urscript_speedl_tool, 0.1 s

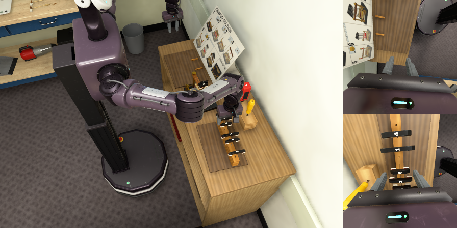R 230 1079 662, 0 100 -1, -98 0 -20, 74. L -30 969 1239, 0 100 0, -95 0 -32, 33. Base. Camera 1229, -4 83 55, 100 4 0

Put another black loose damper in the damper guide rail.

speedl(in_tool([0.000, 0.001, 0.053, 0.00, 0.00, 0.00]), a=5) # right
rq_move(84) # right
speedl(in_tool([0.000, 0.000, 0.000, 0.00, 0.00, 0.00]), a=5) # left
rq_move(178) # left
set_base([0.000, 0.000, 0.00])
